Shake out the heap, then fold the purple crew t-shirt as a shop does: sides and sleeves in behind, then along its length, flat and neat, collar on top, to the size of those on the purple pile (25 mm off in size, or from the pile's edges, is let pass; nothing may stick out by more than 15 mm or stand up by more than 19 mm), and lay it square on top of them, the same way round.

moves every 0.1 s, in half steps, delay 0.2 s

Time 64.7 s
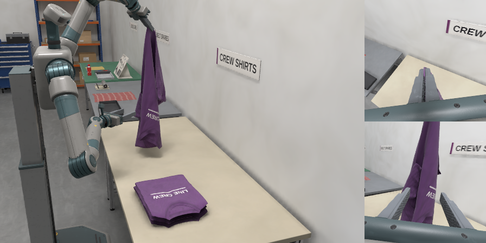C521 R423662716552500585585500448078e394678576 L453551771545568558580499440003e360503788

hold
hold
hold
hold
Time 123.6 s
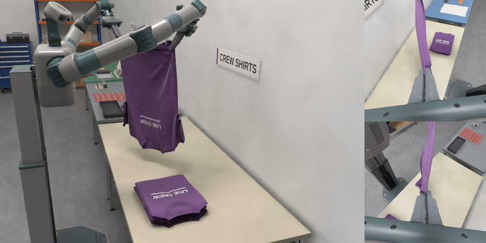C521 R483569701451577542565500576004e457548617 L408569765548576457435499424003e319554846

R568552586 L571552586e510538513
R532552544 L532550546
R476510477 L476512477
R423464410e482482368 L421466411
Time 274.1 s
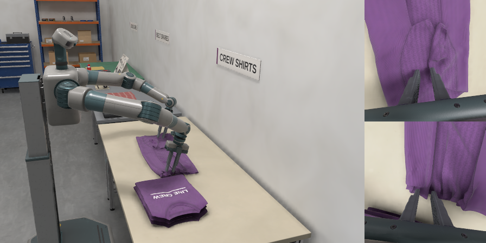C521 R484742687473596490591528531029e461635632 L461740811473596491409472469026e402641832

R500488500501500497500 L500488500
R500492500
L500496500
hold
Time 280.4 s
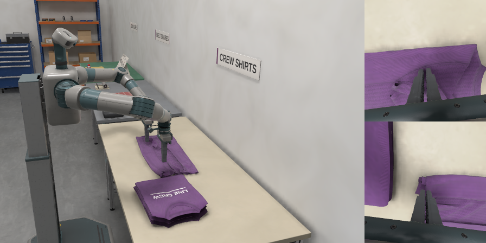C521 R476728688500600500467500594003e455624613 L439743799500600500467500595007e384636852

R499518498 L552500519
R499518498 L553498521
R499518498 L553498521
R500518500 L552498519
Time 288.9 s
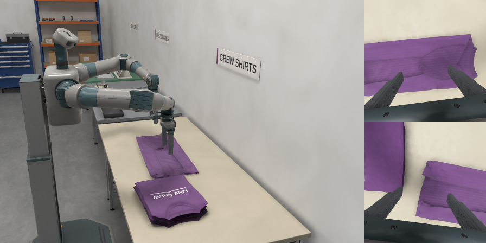C521 R482707684500600500466500594115e458615606 L454697780501600499467501594115e398610840

B515477499
hold
hold
hold
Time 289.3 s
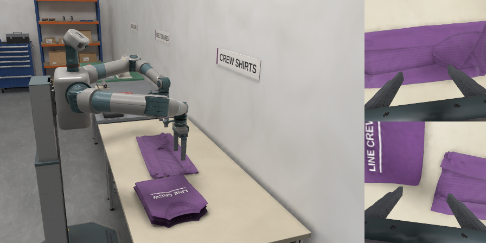C521 R499709671499600501467499594115e472615595 L471698767499600500467500595115e412610829

hold
hold
hold
hold
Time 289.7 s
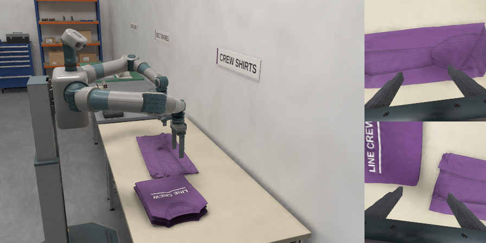C521 R495707674500600500466500594115e471615595 L468697770501600499467501594115e412610830

hold
hold
hold
hold
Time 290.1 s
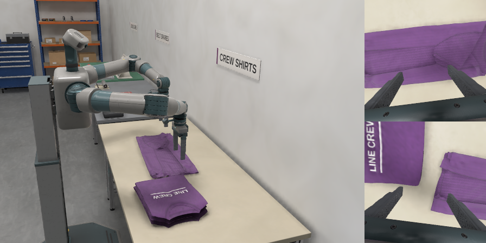C521 R497708672500600501467499594115e471615595 L469698768500600500467500595115e412610829

hold
hold
R503500505500500500497 L495502487500500500497
R510502513500500500490 L492504470500500500490
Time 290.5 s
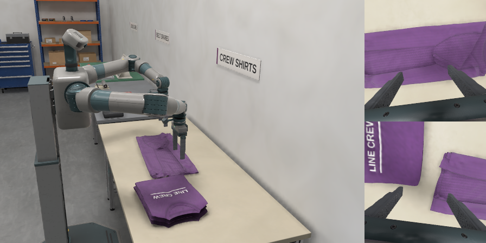C521 R497708673500600500467500594115e471615595 L469698769500600500467500595115e412610829

R519506522500502500500 L489510447500502500500
R524510528500502500492 L488514429500502500492
R532512533 L486518414
R534514536499502498492 L485520403500502500492
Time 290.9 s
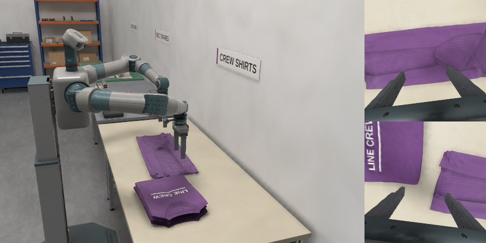C521 R498709674500600500467499594105e472615597 L468699765500600500468500595105e414611827

R538514539 L483520400
R538514539499504498492 L482520398500502500492e550512433
R538514539 L485520399499502498500e550512426
R536514540500504500492 L484520397499504498492
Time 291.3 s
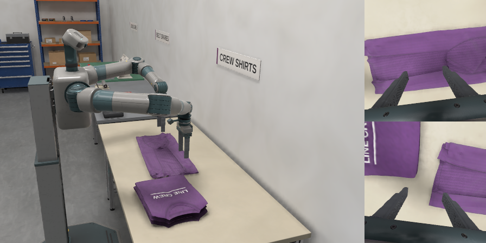C521 R504711680499600500468500595089e475617604 L467702750500600500469500595089e421613819

R536516540 L484522397
R538514540502502499491 L482520398500504500491
R538514539501502497500 L483522400
R534516536501502497494 L486524400500502500494
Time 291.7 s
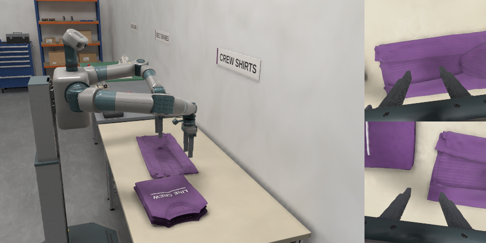C521 R510714686499600500470500595073e478619612 L464705733500600500470500595073e429614807

R524522530499502498500 L492532404
R514528522499502498494 L499542407499502498494
R507532517 L505550410
R501536511499500498494e504522523 L509556413499500498494
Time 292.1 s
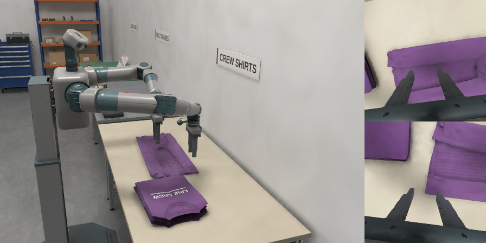C521 R517717691499600500471500596058e480622619 L463710717500600501471499596058e436618793

R499536510e503522521 L511556414e522546412
R499538510502500499493e503522521 L512558415500500500493e518548412
R499536510 L512556415e514546410
R499540510500500500496 L511558416499500498496
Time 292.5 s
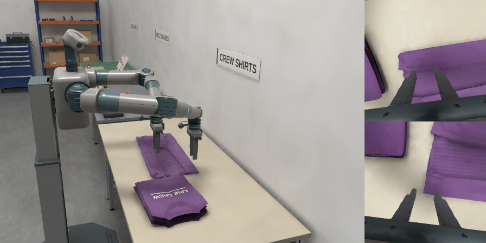C521 R518723694500600499471500596046e481625623 L464719702500600501472499596046e440625779

R496544509 L509562422
R498552508 L509566431
R497564506 L507574450
R497572504 L506578469
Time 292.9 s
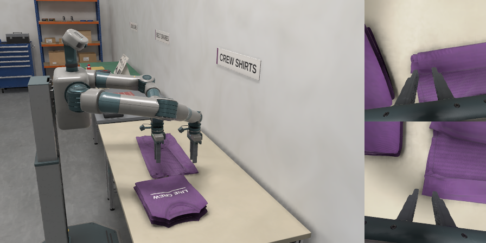C521 R518730695500600500471500596035e481629626 L466728688500600501472499596035e442633765

R497570502 L503572485
R497556502 L501558493
R496534500 L498536497
hold
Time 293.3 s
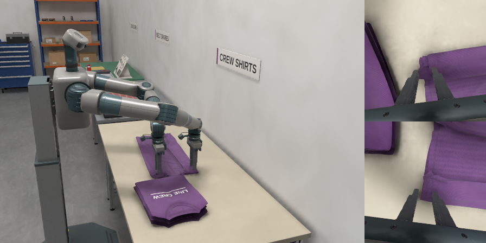C521 R518741696499600500471500596035e481636629 L468741682500600501471499596035e441642756

R497504499 L497504499
hold
hold
hold
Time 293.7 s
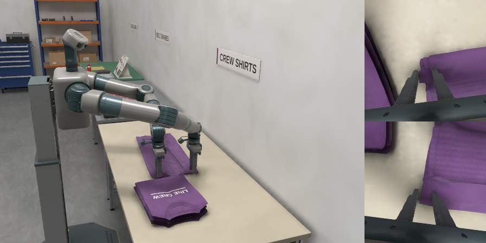C521 R518746696500600500471500596035e481639630 L468746681500600500472500596035e441645755

hold
hold
R497496504 L497496504
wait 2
L497498502
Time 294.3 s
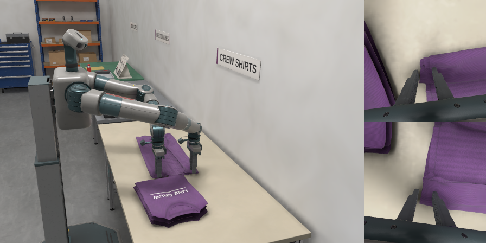C521 R518746696500600500471500596035e481639630 L468746681500600500472500596035e441645755

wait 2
L497500502500500500505
R497500502502500499503 L497502502498500501509
L496502505
R496502500 L496502505
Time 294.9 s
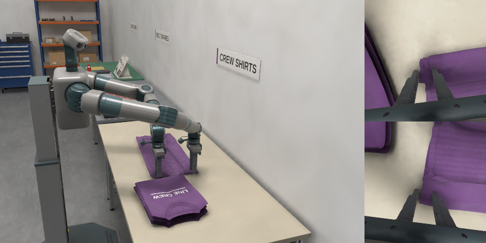C521 R518746696500600500471500596035e481639630 L468746681500600500472500596040e441645755

hold
L497500502
hold
R498498501
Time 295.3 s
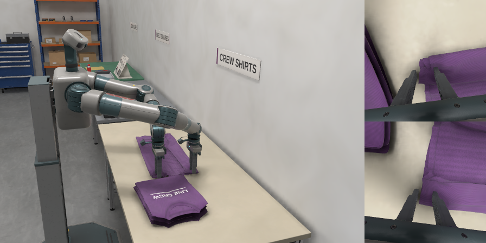C521 R518746696500600500471500596038e481639629 L467746682500600500472500596044e441646756

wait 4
R497500502
R497502502 L498500501
R497504502 L498502501
R498506501
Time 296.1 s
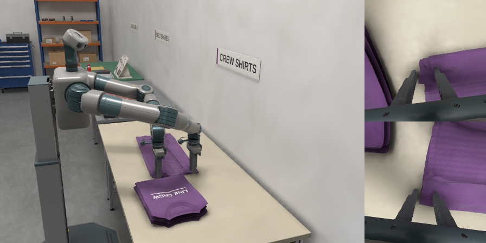C521 R518746696500600500471500596038e481639629 L467747682500600500472500596044e441646756

R497506499 L496502500
R497506499
R497506502
R498506501 L498502501
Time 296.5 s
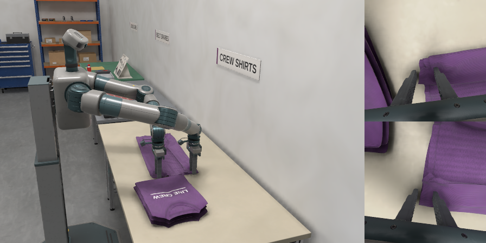C521 R518748696500600500471500596038e480640630 L467747682500600500471500596044e441646756

hold
L498504501
R497504502499500498496 L498504501500500500495
L497504504
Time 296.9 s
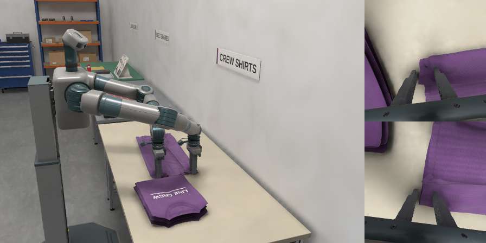C521 R518748696500600501471499596038e480641630 L467747682500600500472500596044e441646756

R495504503497500499495 L497502506500500500495
R496504505 L497502506
R496504505498502501494 L497502506500500500493
R494504506 L496502509
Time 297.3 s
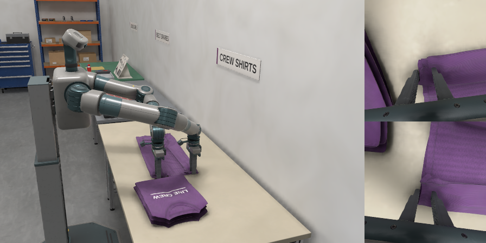C521 R518748697500600501471500596030e480641630 L467748682500600500472500596034e441647755

R494504506500500500497 L496502509500500500496
hold
R494504506500500500495 L498502508500500500495
R494504506 L496502509
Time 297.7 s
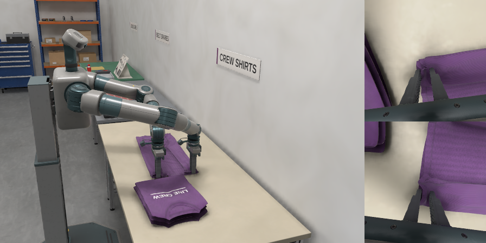C521 R517748697500600501472500596021e480641631 L467748683499600500472500596023e441647756

R494504506498500501495 L496504509499500498495
R495504507
R495504507499500498497 L498502508500500500496
R495504507 L496502509
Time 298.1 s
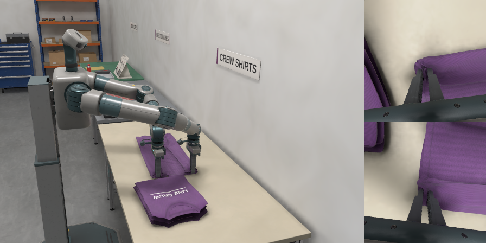C521 R517748698500600501472499596012e481641631 L467748684500600500472500596013e441646757

R494504506500500500496 L496504509500500500497
R494504506 L496504509
R494504506 L496504509
R494504506 L497504511
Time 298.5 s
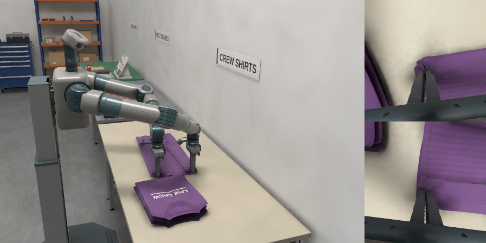C521 R517748699501600500472500596005e481641632 L466748685500600500472500596005e441646758

R494504506
L498502508
hold
L497504504
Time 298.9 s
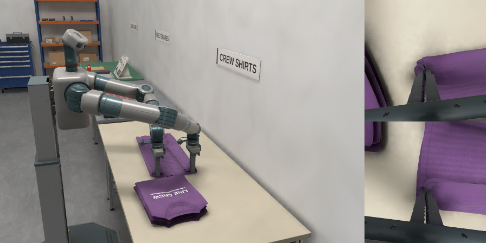C521 R517748700500600500472500596005e481641633 L466748686500600500472500596005e441646759

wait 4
R492496507 L496494509
R492486514 L495484516
R489472525 L491470525500498500500
R486458533 L489458534
R482448542 L485450543
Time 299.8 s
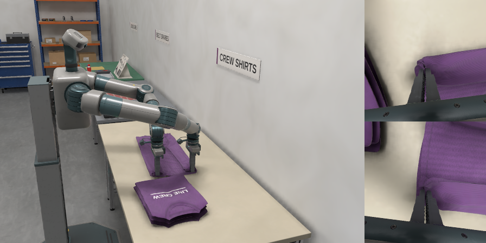C521 R516748700500600500472500596004e481641633 L466747687500600500472500596005e441645760

R482444549 L483448548
R480446555 L481448552
R481448556 L482448554500500500500
R481448556 L480448555
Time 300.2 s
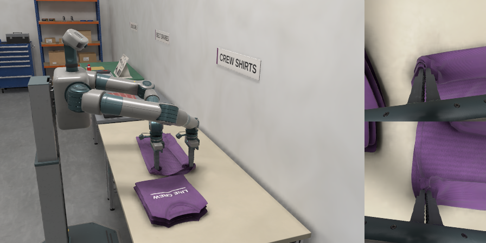C521 R514741706500600500472500596004e481637636 L464740693500600500471500596004e441640768

R480448555498498501500 L481448556
R480446555 L480448555
R480446555 L482448554
R479448557 L482448554
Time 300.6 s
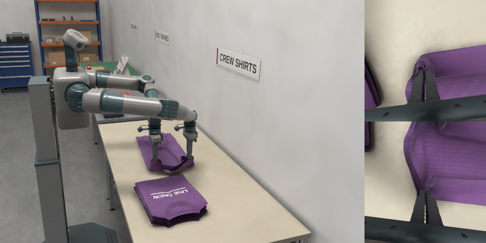C521 R512733715500600500472500596004e482633642 L461732701500600500471500596004e440633778

R479448557 L482448554
R479448557 L480448555
R480448555 L480450555
R480448555 L480450555
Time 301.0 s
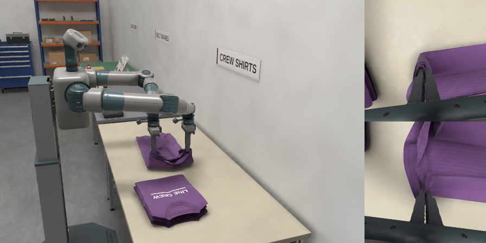C521 R509724724500600500471500596004e482629648 L459724710500600500471500596004e438627787

R481448556 L480448555
R479448557e493474550 L482448554
R480448555 L480448555
R480448555 L480448555
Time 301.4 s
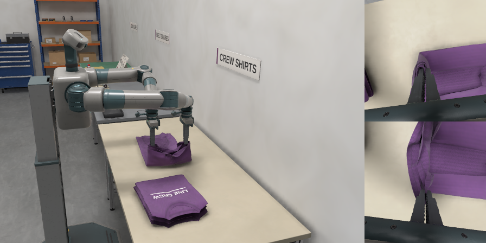C521 R506716733500600500471500596004e482625655 L456716719500600500471500596004e435621796

R478448556 L480450555
R480448555 L482448554
R480446555 L482448554e467464548
R480448555 L482448554e464458547
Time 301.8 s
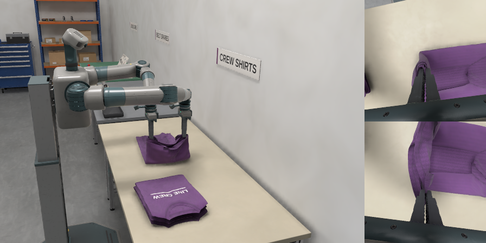C521 R503708742500600499471500596004e480620663 L453708728500600500471500596004e430614805

R480448555 L482448554e464462545
R480448555 L481448552
R480446555 L481448552
R480448555 L482448554
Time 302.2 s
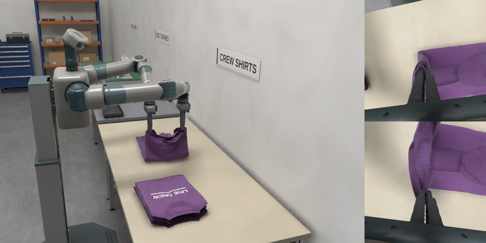C521 R500700751500600500471500596004e478616671 L451699736500600500471500596004e424608813

R481450552 L481450552
R482452549 L482450549
R481452547 L484454545
R485460538 L485462538
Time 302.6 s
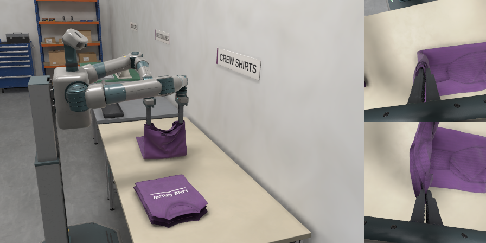C521 R498692760500600499471501596004e475613679 L448691745500600500471501596004e417603822

R487468530 L489470529
L493480516
R497490506
hold
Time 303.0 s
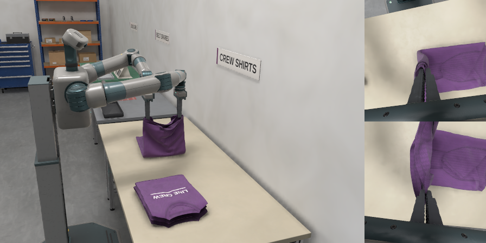C521 R495685768500600499471500596004e472610686 L446685752500600499471501596004e411599828

R499496498502500499500 L499498498
hold
hold
hold
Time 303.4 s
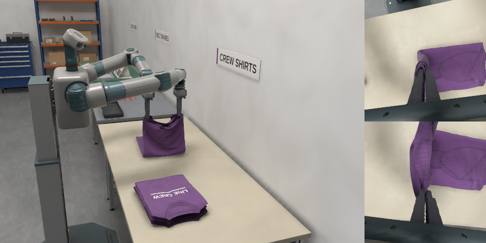C521 R495684769500600500471500596004e472610687 L446684753500600500471500596004e410599828

hold
hold
R499498494 L501498493
hold
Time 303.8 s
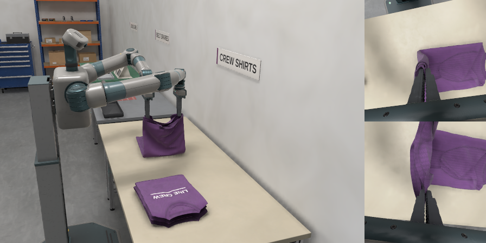C521 R495684769500600500471500596004e472609687 L445684754500600500471500596004e410599829

R499498494
R499498494
hold
hold
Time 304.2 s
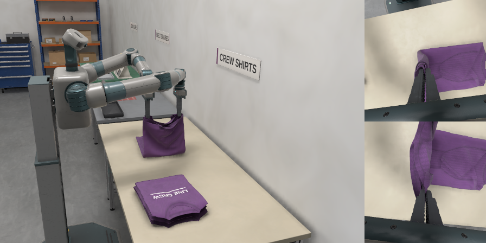C521 R495684769500600500471500596004e472609686 L446684753500600500471500596004e410599828

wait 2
L498498497
R499498494 L499498494 B500501500
R500498491 L500498491 B500502501
R500498488500502500500 L501498490 B500503501
R502498487 L500498488 B500504501
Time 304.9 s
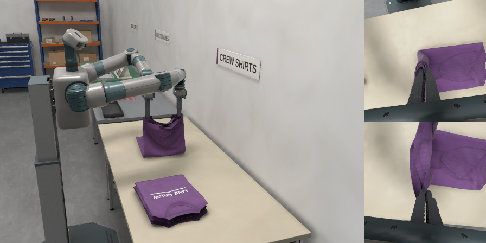C521 R495684768500600500471500596004e472609686 L446684753500600500471500596004e411599828

R503498485 L501498486 B500505501
R504498482 L502498483 B500506501
R504498479 L505498481e514496483 B501506501
R505498476 L506498478500502500500 B501507502
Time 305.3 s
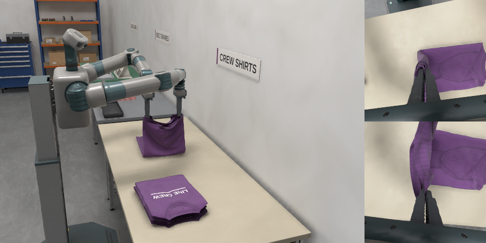C521 R495684769500600500471500596004e472609686 L445684753500600500471500596004e411599829

R506498474 L507498476 B501508502
R507498471500502500500e507494480 L506498474 B500509502
R506496469 L505498472 B500509502
R507496467 L506498469 B500510503
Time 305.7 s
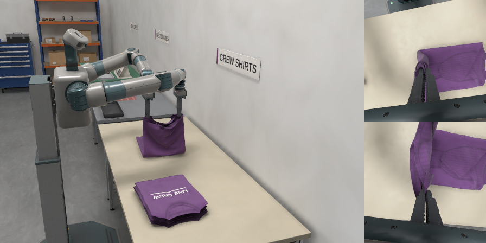C521 R495684769500600500471500596004e473609687 L446684754500600500471500596004e412598829

R509496463 L508498466500502500500 B501511503
R509498463500502500500 L509498463 B501512503
R512500459 L511500462 B501513503
R511500457 L511500462500502500500 B501513503
